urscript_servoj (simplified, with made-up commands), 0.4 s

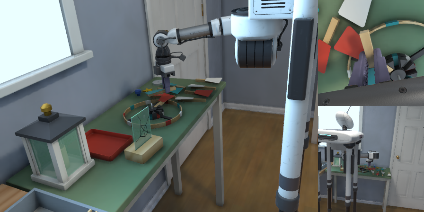R joints 81 92 -96 103 -89 83 151, 674 -251 81, 0 0 -100, -77 63 0, 11. Torso joints 657. Base. Camera 63 858 565, 47 -79 -40, -88 -47 -11
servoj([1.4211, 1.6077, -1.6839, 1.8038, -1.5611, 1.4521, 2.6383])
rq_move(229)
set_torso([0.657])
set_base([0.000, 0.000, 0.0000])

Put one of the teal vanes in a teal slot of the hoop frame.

servoj([1.3519, 1.6014, -1.6722, 1.9496, -1.5762, 1.4605, 2.5680])
rq_move(255)
set_base([0.000, 0.000, -0.0003])
